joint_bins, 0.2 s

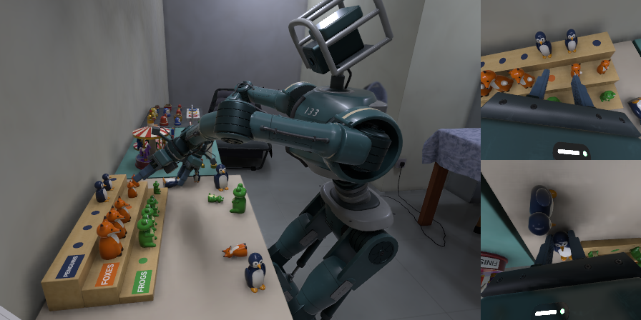R joints 95 61 -122 109 -123 38 -133, 509 -268 18, 50 17 -85, -32 95 0, 29. L joints 103 -1 -118 80 -129 62 78, 613 -58 141, 79 -1 -62, -25 -92 -30, 43. Torso joints 320. Base. Camera 443 837 558, -15 -91 -38, -99 15 3

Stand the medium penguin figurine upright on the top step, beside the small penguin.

130 129 128 129 131 130 126 45 140 144 130 145 167 124 61 101 128 128 128 128
